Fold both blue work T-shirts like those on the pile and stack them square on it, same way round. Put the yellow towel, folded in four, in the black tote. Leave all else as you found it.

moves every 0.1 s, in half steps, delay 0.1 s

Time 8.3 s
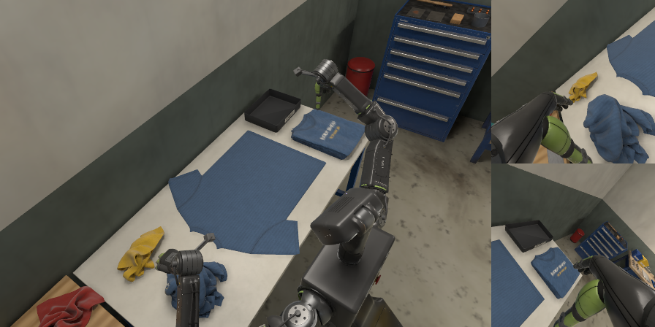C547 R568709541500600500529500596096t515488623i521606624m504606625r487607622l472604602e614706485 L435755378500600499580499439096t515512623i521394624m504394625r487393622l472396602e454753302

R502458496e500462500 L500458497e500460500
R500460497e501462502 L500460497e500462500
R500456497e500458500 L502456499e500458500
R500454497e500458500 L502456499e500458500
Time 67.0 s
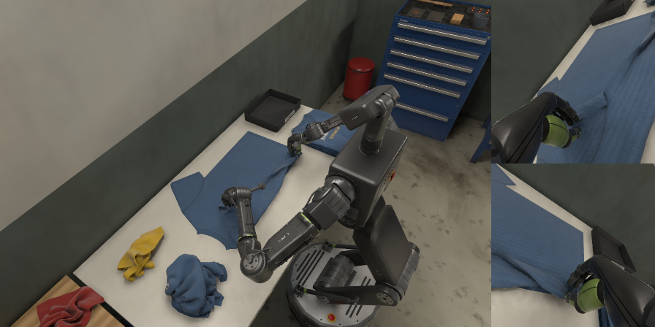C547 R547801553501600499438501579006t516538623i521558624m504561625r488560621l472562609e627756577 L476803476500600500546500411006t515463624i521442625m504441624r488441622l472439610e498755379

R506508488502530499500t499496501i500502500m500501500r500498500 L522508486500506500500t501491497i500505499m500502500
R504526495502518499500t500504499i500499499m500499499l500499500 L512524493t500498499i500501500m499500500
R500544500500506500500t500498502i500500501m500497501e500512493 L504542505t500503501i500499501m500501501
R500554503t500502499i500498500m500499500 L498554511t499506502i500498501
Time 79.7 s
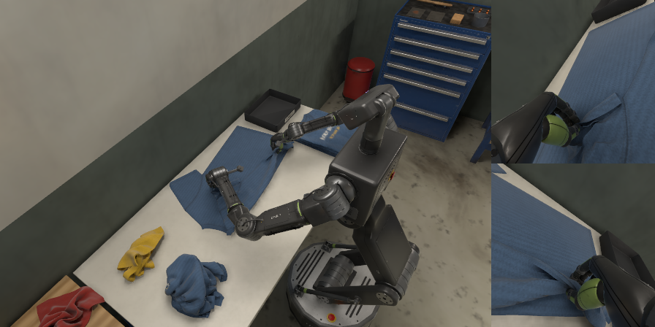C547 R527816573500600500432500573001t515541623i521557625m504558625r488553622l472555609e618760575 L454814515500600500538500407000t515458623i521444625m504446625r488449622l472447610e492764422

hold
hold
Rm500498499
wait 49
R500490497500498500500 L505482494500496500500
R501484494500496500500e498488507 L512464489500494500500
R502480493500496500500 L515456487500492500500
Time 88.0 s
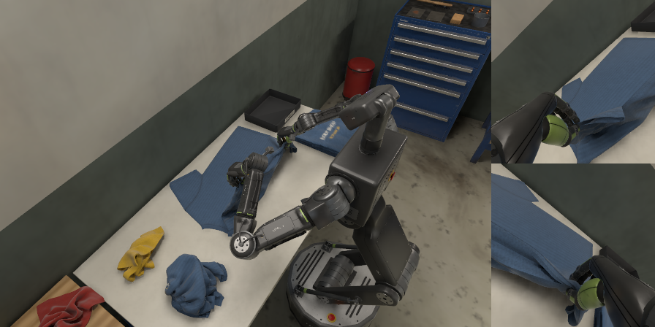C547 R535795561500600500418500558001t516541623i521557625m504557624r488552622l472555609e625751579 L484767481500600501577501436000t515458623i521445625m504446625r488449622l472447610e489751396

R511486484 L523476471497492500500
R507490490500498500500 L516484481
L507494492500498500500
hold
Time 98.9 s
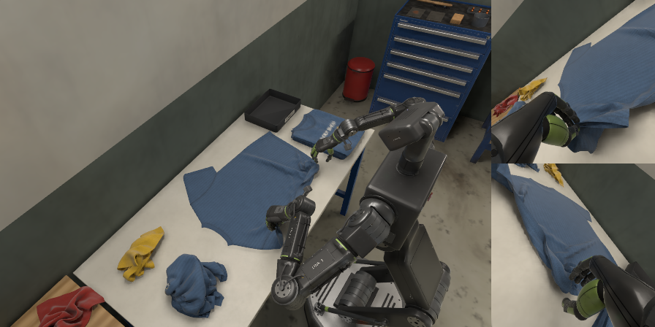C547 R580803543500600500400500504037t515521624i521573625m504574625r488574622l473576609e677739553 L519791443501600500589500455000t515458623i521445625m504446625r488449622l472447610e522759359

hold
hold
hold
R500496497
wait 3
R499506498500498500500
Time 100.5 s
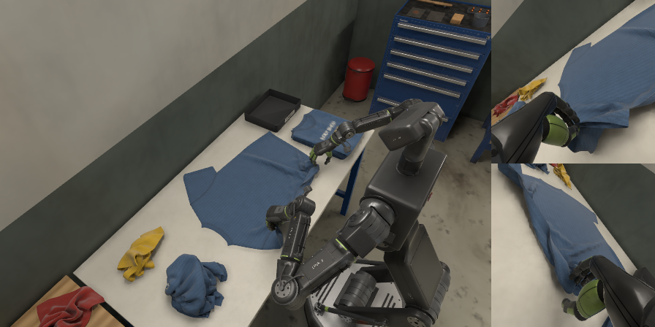C547 R579810543500600500400500496037t515521624i521573625m504573625r488574622l473576609e675741553 L519791443501600500589500455000t515458623i521445625m504446625r488449622l472447610e522759359

R500516500
R499516498
R500516497
R500516497
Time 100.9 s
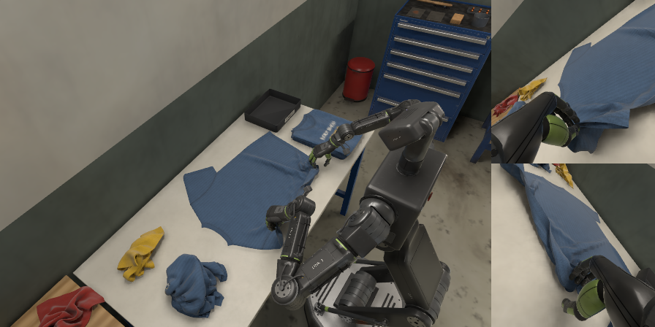C547 R579814544500600500400500495037t515521624i521573625m504573625r488574622l473576609e674742554 L519791443501600500589500455000t515458623i521445625m504446625r488449622l472447610e522759359

R500516497
hold
Rm500501500
Ri500501500
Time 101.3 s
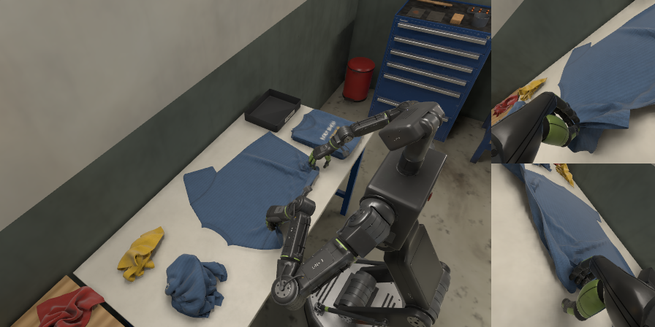C547 R578816543500600500400500495036t515521624i521572625m504572625r488574622l473576609e673743554 L519791443501600500589500455000t515458623i521445625m504446625r488449622l472447610e522759359

L502498499
R503502500
Rm500502501
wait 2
Rt500502500i499500500m500501500r500494500l500494500
Rt500506499i500497500m500499500
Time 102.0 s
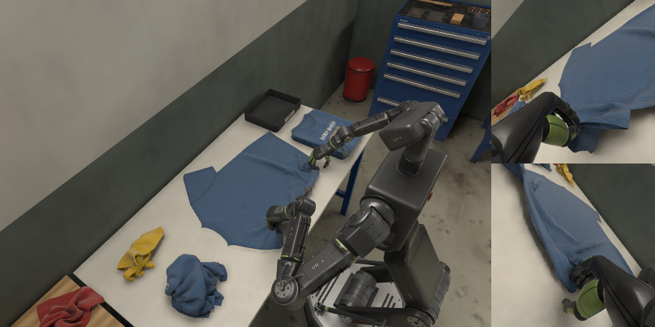C547 R578816544500600500400500495037t515521624i521573625m504573625r488574622l473576609e673743553 L519791443501600500589500455000t515458623i521445625m504446625r488449622l472447610e522759359

Rt500501500i500500501m500500501
Rt500504499i500498500m500498500r500498500
Rt500499500i500499500m500500501r500498500l500499500
Rt500504500i500497500m500499500l500499500
Rt500498501i500499500l500498500
Rt500503500i500497500m500499500r500499500
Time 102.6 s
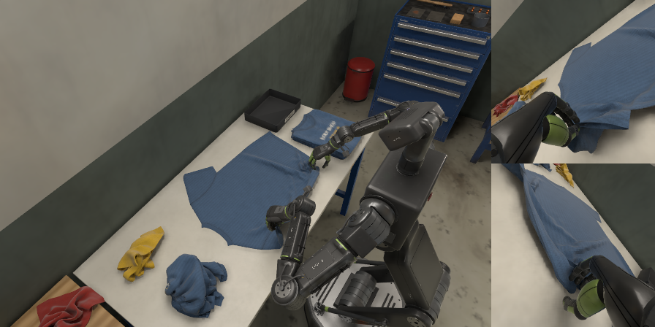C547 R578816544500600500400500495030t515525624i521570626m504571625r488567622l473569610e673743553 L519791443501600500589500455000t515458623i521445625m504446625r488449622l472447610e522759359

Rt500501501i500497500m500497500r500501500l500501500
Rt500502500m500499500r500498500l500499500
Rm500497500r500501500l500501500
Rt500503499i500497499m500499500r500496500l500496500
Rt500503500i500495500m500497500r500498500l500498500
Ri500496500m500496500
Rt500499500i500501500m500501500r500498500l500498500
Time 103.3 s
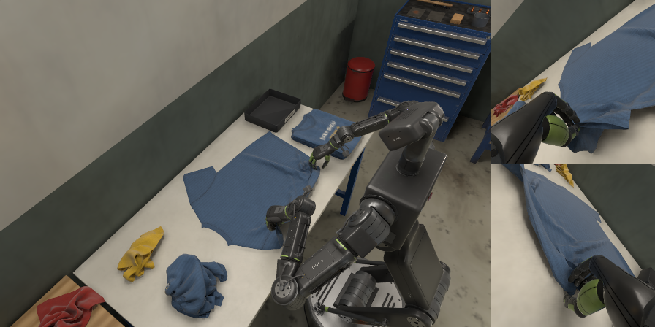C547 R578816544500600500400500495022t515529624i521566625m504567625r488564622l473566610e673743553 L519791443501600500589500455000t515458623i521445625m504446625r488449622l472447610e522759359

Rt500505499i500498499m500499500r500497500l500497500
Rt500504500i500496500m500496500
Rt500503500i500496500m500496500
Rt500501501i500496501m500496501
Ri500499500m500501501r500497500l500497500
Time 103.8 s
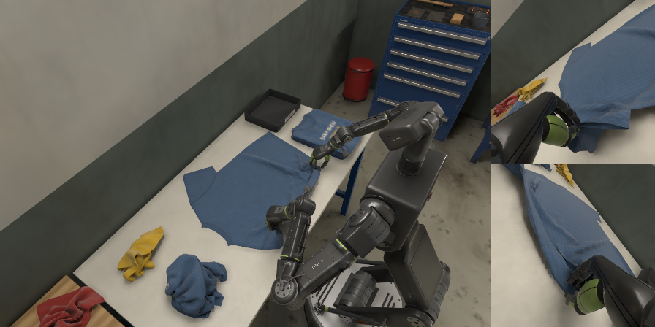C547 R578816544500600500400500495015t515533624i521562625m504563625r488561622l472563610e673743553 L519791443501600500589500455000t515458623i521445625m504446625r488449622l472447610e522759359

Rt500505499i500497499m500499500l500496500
Rt499500500i500499500m500498500r500501500l500501500
Rt500503500i500496500m500495500r500499500l500499500
Ri500497500
Rt500503499i500498499m500499500r500495500l500495500
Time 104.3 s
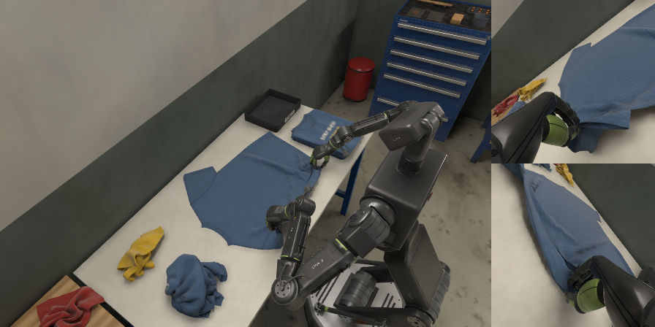C547 R578816544500600500400500495011t515534624i521560626m504561625r488560622l472562610e673743553 L519791443501600500589500455000t515458623i521445625m504446625r488449622l472447610e522759359

Rt500501500i500499500m500499500r500499500l500499500
Rt500503499i500498500r500495499l500495500
Rt500501500m500497500r500495499l500495500
Rt500503500i500495500m500496500r500494500l500494500
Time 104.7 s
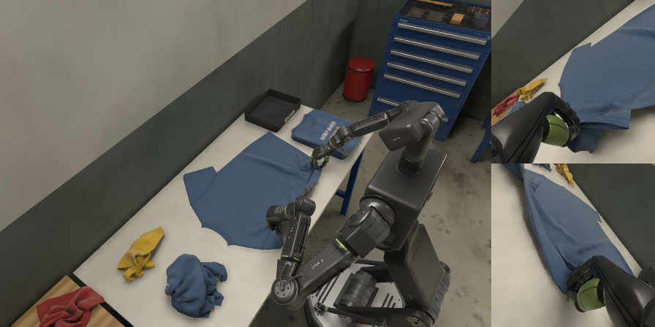C547 R578816544500600500400500495006t515537624i521557625m504558625r488556622l472558610e673743554 L519791443501600500589500455000t515458623i521445625m504446625r488449622l472447610e522759359

Rm500496500r500495500l501494499
Rt500503500i500495500m500496500r500495500l501495499
Rt500503500i500495499m500496500
Rt500503500i500495499m500496500
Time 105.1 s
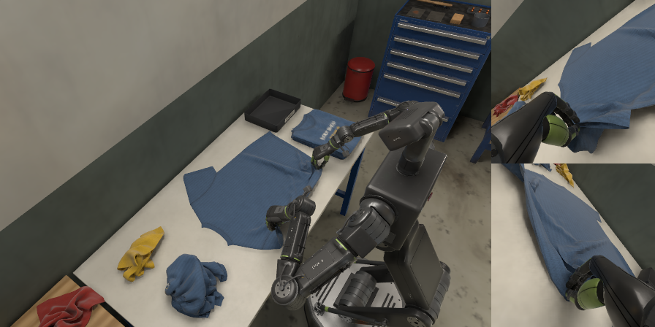C547 R578816544500600500400500495000t515540624i521553626m504554625r487549622l472550609e673743554 L519791443501600500589500455000t515458623i521445625m504446625r488449622l472447610e522759359

Rt500504501i500495499m500496501
Rt500505500m500496500
Rt500506500m500496500
Rt500505498i499497499m500499499
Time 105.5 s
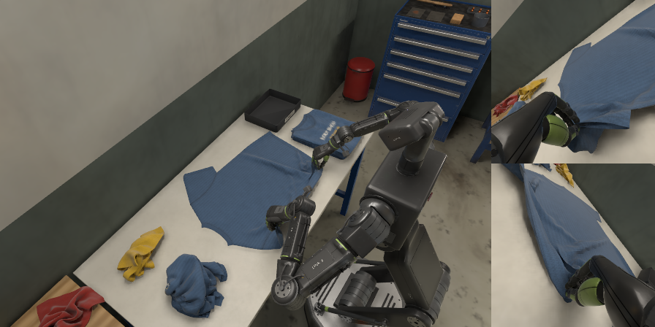C547 R578816544500600500400500495000t515540626i522550626m504549626r488547621l473549609e673743553 L519791443501600500589500455000t515458623i521445625m504446625r488449622l472447610e522759359

Rt501510497i499495498m500498499
Rt501516495i499491497m501496499
hold
hold
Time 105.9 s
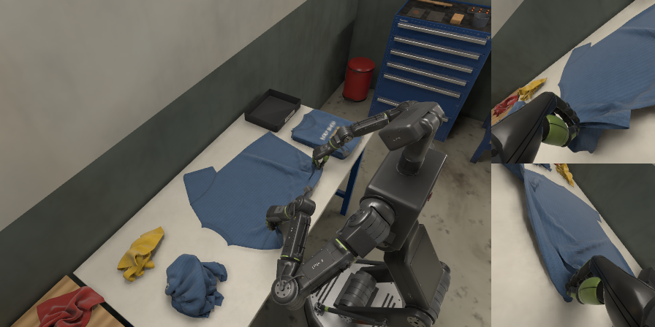C547 R578817544500600500400500495000t514544625i522550626m504547625r488547621l473549609e673743553 L519791443501600500589500455000t515458623i521445625m504446625r488449622l472447610e522759359

R503500498
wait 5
R503496498500500503500
R504490499499500506500
R503484500499500506500t501508497i498494498m500499499r500502500l499502501
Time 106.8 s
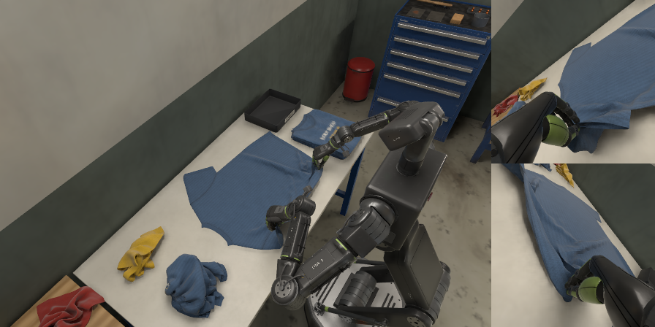C547 R578816543499600500400499495000t515544625i523551626m505547626r488547621l473549609e674743553 L519791443501600500589500455000t515458623i521445625m504446625r488449622l472447610e522759359

R502482499499500506500t500502499i499498499m500502499r500504500l500504501
R502482499499500506500t500493499i499505500m499509501r500508500l499509501
R502484499500500507500t500498500i499502500m500505500r500504500l500504500
R500490500500498507500t501490499i499512500m500510500r500511500l500508500
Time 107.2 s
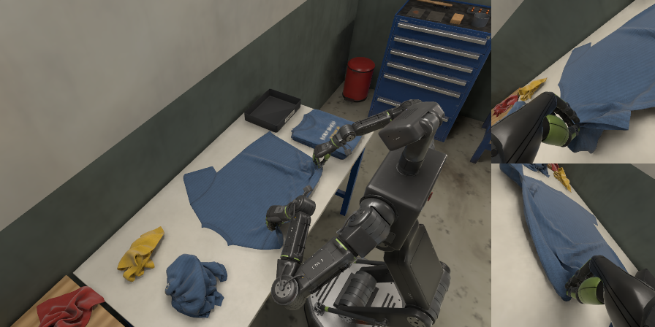C547 R579813544495600499400495495000t514542625i522550626m504550625r488551621l472553610e676741553 L519791443501600500589500455000t515458623i521445625m504446625r488449622l472447610e522759359

R498496501t501497500i500506500m500503499r500504500l500503499
R498498501501498504500t501487499i500515499m500513499r500509500l501509500
R497498500499496506500t500497500i500504500m500504500r500503500l500505500
R498498501499496506500t500487500i500514500m500514500r500510500l500512500
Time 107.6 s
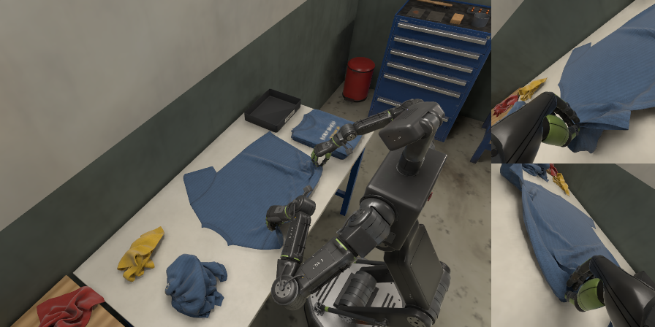C547 R578812544491600499401491493009t515534625i521558626m504559625r488559621l472560609e677741553 L519791443501600500589500455000t515458623i521445625m504446625r488449622l472447610e522759359

R497498502t500490500i500510500r500511500l501510500
R500498500500498503500m500509500r500511500l500510500
Rl500506500
hold
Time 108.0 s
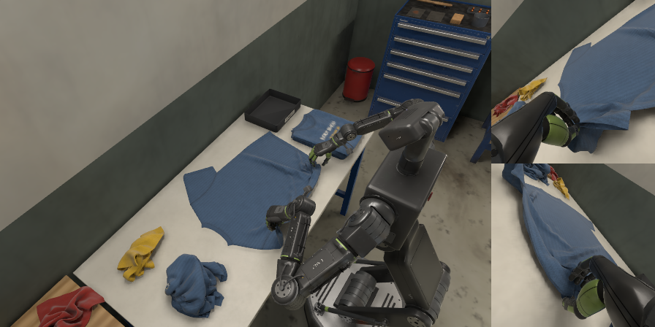C547 R577812544488599498401488491035t515522625i521572626m504572625r487571621l473573609e677741553 L519791443501600500589500455000t515458623i521445625m504446625r488449622l472447610e522759359

hold
hold
R504500495500502510500
R505502494499502518500
R507502492499500523500
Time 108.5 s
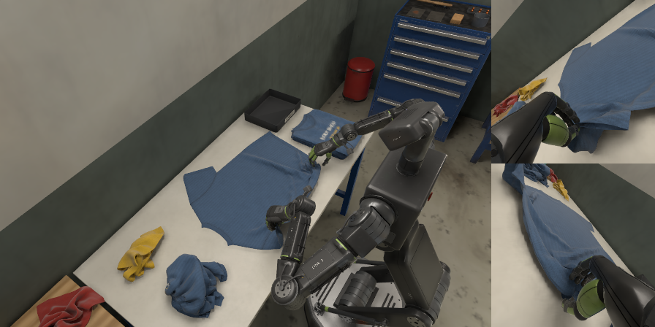C547 R577812544485599498401485492037t515521624i521573626m504573625r487574621l472576609e678741553 L519791443501600500589499455000t515458623i521445625m504446625r488449622l472447610e522759359

R507502492499500523500
R507502492498500524500
R505504494498500521500
R505506496500500513500
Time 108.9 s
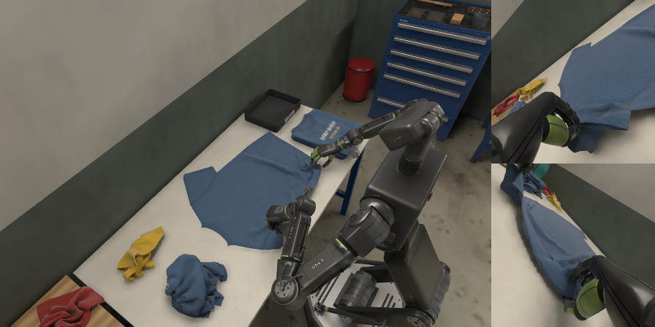C547 R578813543469595497405468492037t515521624i521573626m504573625r487574621l472576609e682740551 L519791443501600500589500455000t515458623i521445625m504446625r488449622l472447610e522759359

R503510498
R500510500
R499508498
R500504497
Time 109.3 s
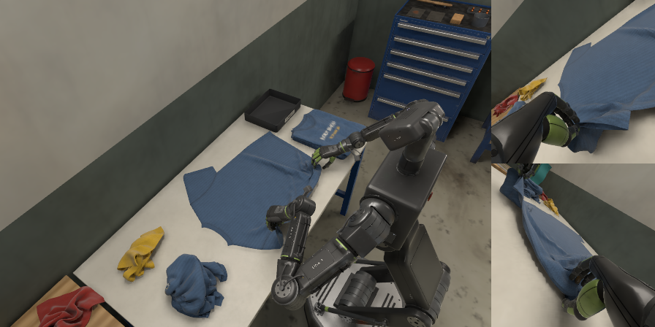C547 R578815543463593497407463492037t515521624i521573626m504573625r487574621l472576609e682741551 L519791443501600500589500455000t515458623i521445625m504446625r488449622l472447610e522759359

R502504496500500500500
hold
hold
R496504498t501499500i500499500m500499500r500499500l500499500
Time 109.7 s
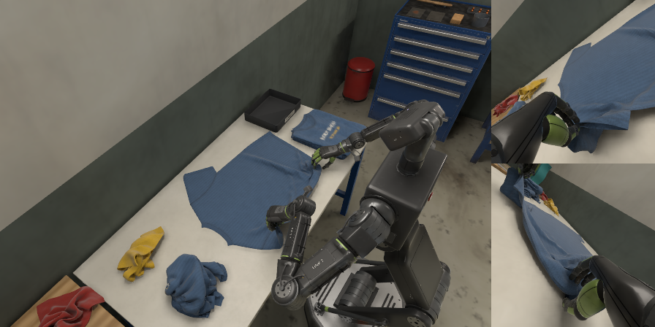C547 R578815543463593497407463492036t514522624i521573626m504573625r487574621l472576609e682741551 L519791443500600500589500454000t515458623i521445625m504446625r488449622l472447610e522759359

R493504498t501501500m500499500r500495500l500496500
R492506499t501506500i500497500r500493500l500494500
R493506498498500501500t501508499i500496499m500499499
R493506498t501509499i500495499m500498500l500497500
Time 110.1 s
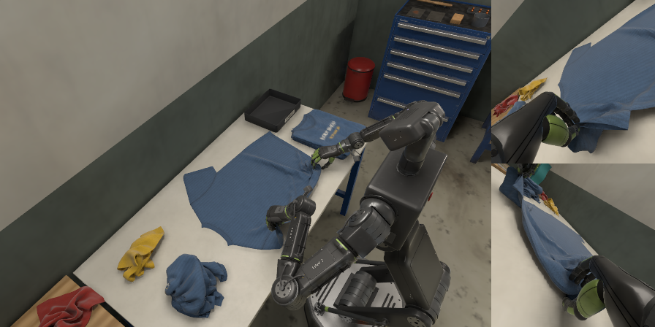C547 R577816543463593497407463492033t515524624i521572626m504572625r487570621l472572609e681742551 L519791443500600500589500454000t515458623i521445625m504446625r488449622l472447610e522759359

R492504499t500504499r500498500l500497500
R494502499501500502500t500504499i500497500m500497500
R496500498t500504499i500497499r500498500l500497500
R496500498i500497500m500497500r500498500
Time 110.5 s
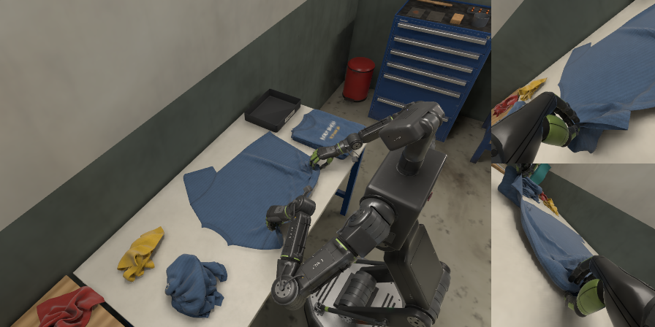C547 R576817543463593497408462492021t516532623i521567625m504570625r487566621l472568609e680743551 L519791443501600500589500455000t515458623i521445625m504446625r488449622l472447610e522759359

R496500498t500503500m500498500r500498500
R497500500i500498500m500498500r500498500l500498500
R497500500t500502500i500498500m500498500r500498500
R502500499t500502500i500498500m500497500r500498500l500497500
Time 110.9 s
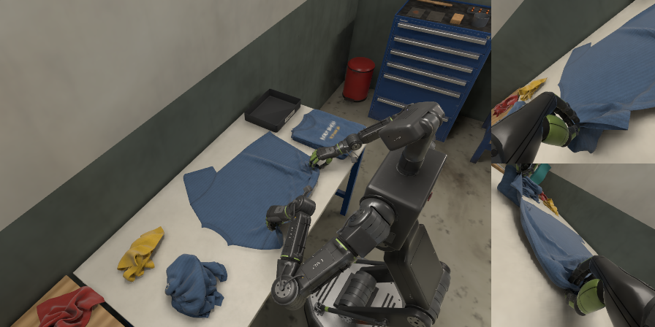C547 R575817543462593497408462492015t516536622i521564624m504567625r488564621l472566609e680744551 L519791443501600500589500455000t515458623i521445625m504446625r488449622l472447610e522759359

R504502499t500502500i500498500r500498500
R504502499t500502500i500498500m500498500r500498500l500498500
R504502499t500502500i500497500m500498500r500498500l500498500
R506502498m500497499r500498500
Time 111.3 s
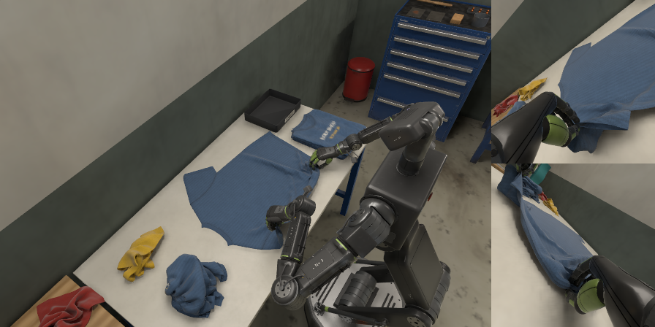C547 R575817543462592497408462492010t516538622i521562625m504565625r488561621l472563609e680744551 L519791443501600500589500455000t515458623i521445625m504446625r488449622l472447610e522759359

R506504498t500502500i500497499r500498500l501498500
R504502499i500497499m500497499r500498500
Rt500501500
Rl500499500
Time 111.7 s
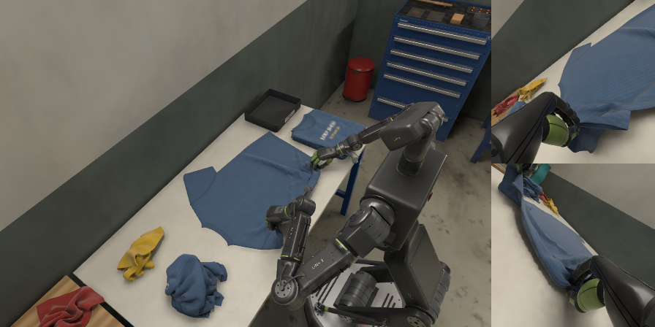C547 R576818543462592497408462492006t516541622i521560625m504563625r488559621l473561609e680744551 L519791443501600500589500455000t515458623i521445625m504446625r488449622l472447610e522759359

Rt500501500m500498500r500499500
hold
Ri499497500r500499500l500499500
Rm500497499r500499500
Rt500502499i500496499
Rr500499500l500499500
Rr500499500
Rt500502500
R502500499 L500496500
R500490500499504496500 L490484507
R500476503500508493500 L481470514
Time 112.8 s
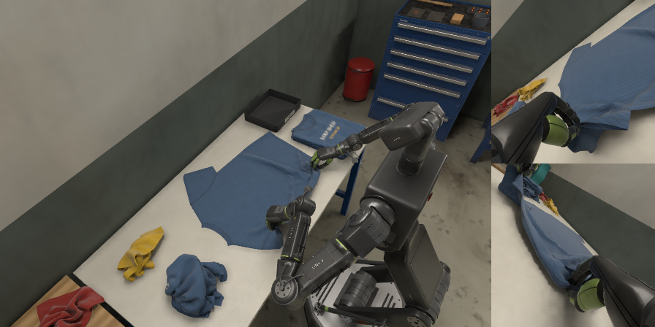C547 R576818543462592497408462492004t516541622i521559625m504562625r487557622l472559609e680744551 L519791443501600500589500454000t515458623i521445625m504446625r488449622l472447610e522759359

R501470504500508493500t500503499i499497499m500498500r500499500 L477464517
R500466507500510493500m500498500l500499500 L477464517
R498466507501510492500 L476464518
R498468504501510492500i500497499 L475462516
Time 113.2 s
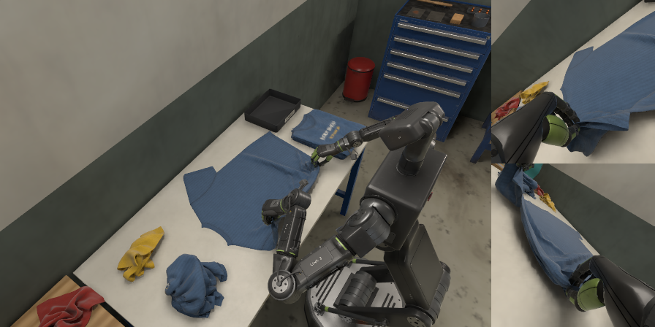C547 R576812544467594498406467498003t516541622i521559624m504560625r488556622l472558609e684746548 L515784447501600500589500454000t515458623i521445625m504446625r488449622l472447610e519758364

R498468504500508493500 L476462515501500502500
R501466504500508493500 L477464517
R500466503501508492500 L477464517
R500468503500510490500 L477462517
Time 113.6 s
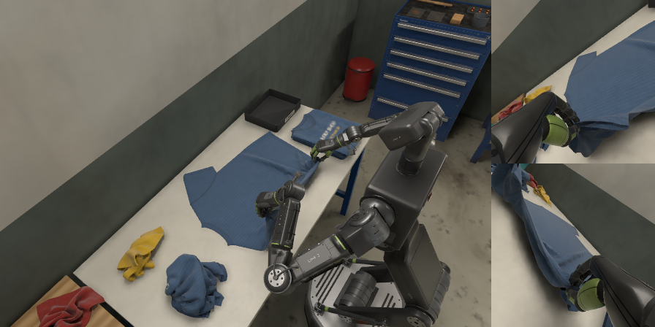C547 R576806545473596500404473504003t516541622i521558624m504560625r488556622l472558609e684745549 L509777451500600500589500454000t515458623i521445625m504446625r488449622l472447610e516756369

R498468504498510491500 L477464517
R496466505500510493500 L477464517
R494462505501508494500 L478464514
R489456508499508496500 L480462510501502502500e487476520
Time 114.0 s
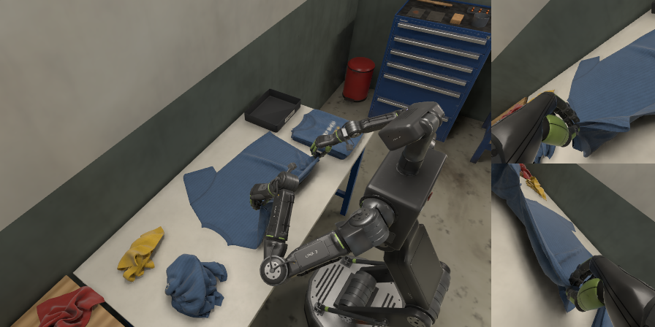C547 R575799547479598502403479512003t516541622i521558624m504560625r488556622l472558609e683744549 L504769455500600500589500454000t515458623i521445625m504446625r488449622l472447610e513754375

R486454511499508496500 L482462509e484466509
R484456509499508496500 L482464509500502500500e485462506
R483454510499508496500 L480464510500504500500e488468511
R484454512499508496500 L480464510
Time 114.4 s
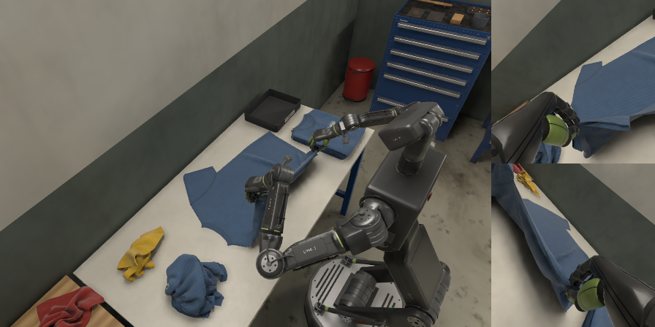C547 R572790549483598503403482518003t516541622i521558624m504560625r488556622l472558609e680744551 L499762458500600500588500453000t515458623i521445625m504446625r488449622l472447610e510747378

R484456509499508496500 L482464509
R486454511500510497500 L482462509500502500500e490472510
R486454511500510497500 L483462510500504500500e489462506
R486454511499508496500 L482464509501504502500e492468506
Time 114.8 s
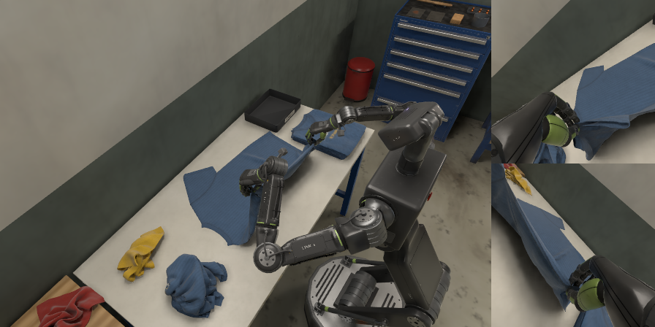C547 R569781552486599503404485524003t516541622i521558624m504560625r488556622l472558609e674745553 L495754460500600500587500451000t515458623i521445625m504446625r488449622l472447610e508742381

R483454510499508496500 L482464509
R483454510499508496500i500497499 L482464509500502500500
R483454510499508496500 L481462511500504500500
R486454511499510496500 L480462510
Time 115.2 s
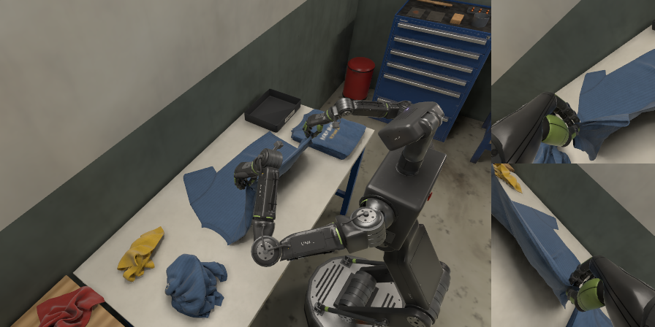C547 R565772554489599503405489530002t516541622i521558624m504560625r488556622l472558609e667745555 L490747462499600500586500449000t515458623i521445625m504446625r488449622l472447610e506736383

R486454511500510497500 L482462509502502499500
R487456510500508497500 L483464507500502500500
R491472504t500503499 L491478504501502502500
hold
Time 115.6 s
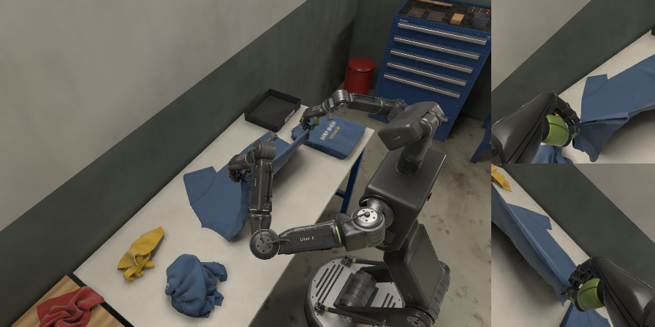C547 R562762557492600503407491537002t516541622i521558624m504560625r488556622l472558609e659744557 L486739465500600500585500448000t515458623i521445625m504446625r488449622l472447610e505732388

hold
hold
hold
hold
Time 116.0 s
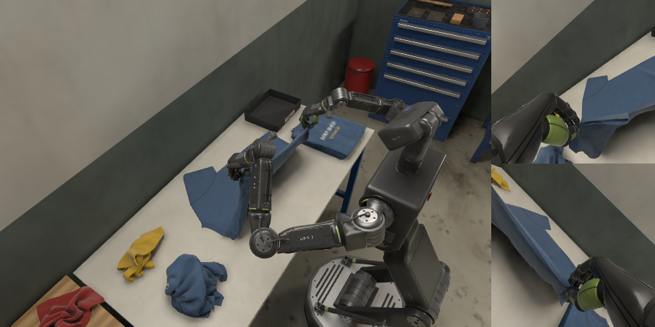C547 R561761557492600503407492537002t516541622i521558624m504560625r488556622l472558609e658743557 L486738465499600500585501447000t515458623i521445625m504446625r488449622l472447610e505732388

hold
hold
hold
hold
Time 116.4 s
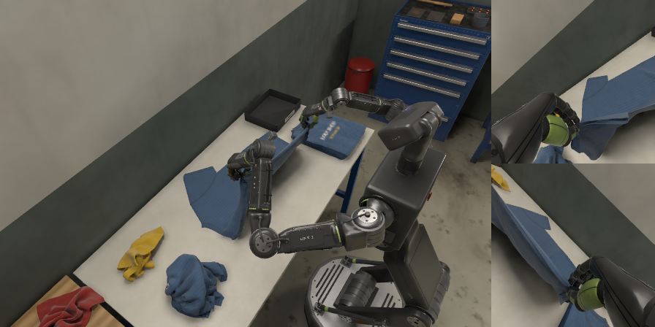C547 R561761557492600503407492537002t516541622i521558624m504560625r488556622l472558609e658743557 L486738465499600500585501447000t515458623i521445625m504446625r488449622l472447610e505732388

hold
hold
hold
hold
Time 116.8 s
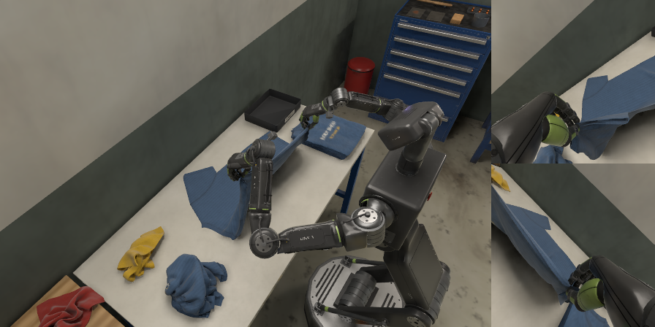C547 R561761557492600503407492537002t516541622i521558624m504560625r488556622l472558609e658743557 L486738465499600500585501447000t515458623i521445625m504446625r488449622l472447610e505732388

hold
hold
hold
hold
R511512492 L511510492
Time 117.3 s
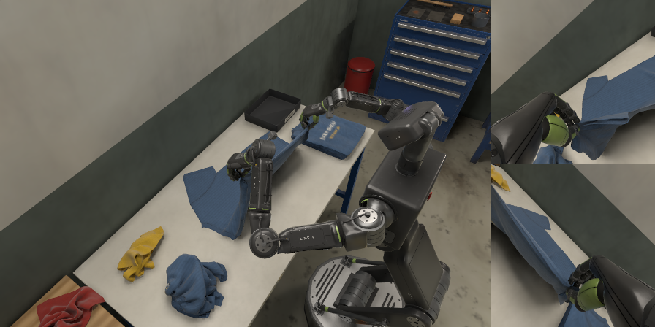C547 R561761557492600503407492537002t516541622i521558624m504560625r488556622l472558609e658743557 L486738465499600500585501447000t515458623i521445625m504446625r488449622l472447610e505732388

R522528486 L522524486499498498500
R527534483 L528530484
R527532483 L528530484500498500500
R524534482 L525530484500498500500
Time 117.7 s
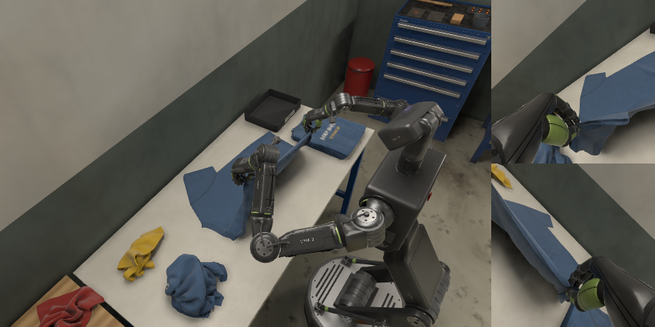C547 R565767554492600503407491537002t516541622i521558624m504560625r488556622l472558609e663744556 L490744463500600500586500448000t515458623i521445625m504446625r488449622l472447610e506735385

R524534485500502500500 L524530485500496500500
R525536484 L525532484
R524534482 L527530485499498498500
R524534482 L527530485499498498500
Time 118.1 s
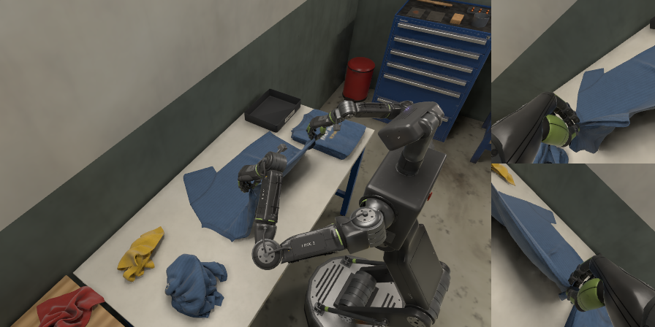C547 R570775551492600503408492538002t516541622i521558624m504560625r488556622l472558609e670744554 L495751460500600500587500450000t515458623i521445625m504446625r488449622l472447610e507739381

R525534484 L527530485
R525534484 L524528485500498500500
R525534484 L523524488500496500500
R524536485 L522524489
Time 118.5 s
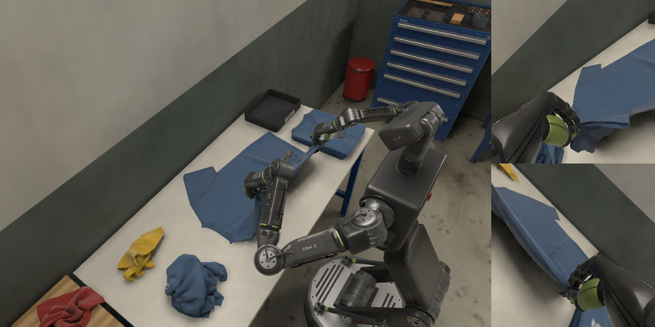C547 R575783548492600503408491538002t516541622i521558624m504560625r488556622l472558609e676744552 L501757457500600500588500452000t515458623i521445625m504446625r488449622l472447610e508742378

R522536486 L522524489
R523534483 L522524489500498500500
R524534485 L523524488
R524536485 L523524488500498500500
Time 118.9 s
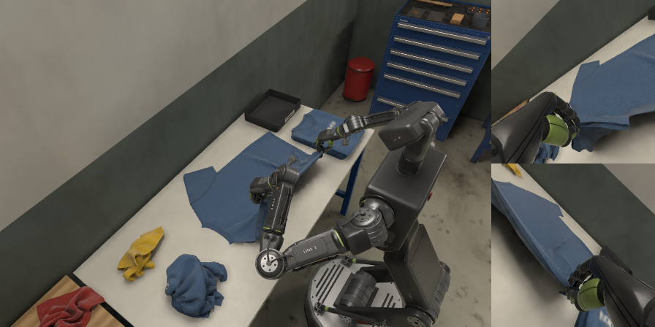C547 R580791545492600503408492538002t516541622i521558624m504560625r488556622l472558609e681743551 L505763455500600500588500453000t515458623i521445625m504446625r488449622l472447610e509745375

R522534486 L523522491
R514520489 L514514495500498500500
L505504496
hold
